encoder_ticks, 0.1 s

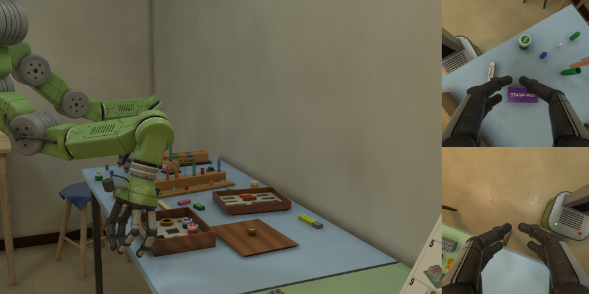R joints 43 -16 61 56 34 -139 -107, 302 -506 128, -31 -13 -94, -39 92 0, 10, tips 18 -13 147, 18 13 147, -18 29 147, -18 -31 147. L joints 15 34 2 54 111 135 -10, 502 388 74, -35 23 -91, 54 84 0, 10, tips 18 13 147, 18 -13 147, -18 -31 147, -18 65 148. Torso joints 770. Base. Camera 90 -1535 572, 38 90 -21, 92 -39 1
2534,1867,2742,2686,2438,466,830,10,18,-13,147,18,13,147,-18,29,147,-18,-31,147,2214,2433,2069,2663,3310,3580,1933,10,18,13,147,18,-13,147,-18,-31,147,-18,65,148,770,0,0,2048

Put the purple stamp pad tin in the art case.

2534,1867,2742,2686,2438,466,830,10,18,-13,147,18,13,147,-18,29,147,-18,-31,147,2213,2434,2065,2661,3315,3574,1940,10,18,13,147,18,-14,147,-18,-31,147,-18,72,147,770,0,0,2048
